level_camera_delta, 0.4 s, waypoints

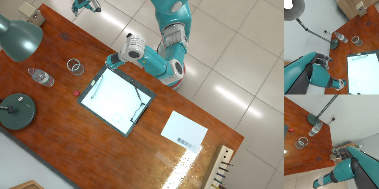R -239 816 512, 0 100 0, -98 0 -18, 63, tips 10 -8 81, 14 69 82, 3 70 83, -8 70 80, -19 69 68. L -103 792 279, -1 100 -3, 99 1 15, 31, tips 10 -3 82, 10 -59 83, 4 -29 49, -7 -26 44, -14 -26 39. Camera 1180, 0 98 20, 100 0 0

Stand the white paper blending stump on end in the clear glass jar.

R500500500500500500500 L456571504480515505481t500487500i500512500m500500500r500500500l500500500
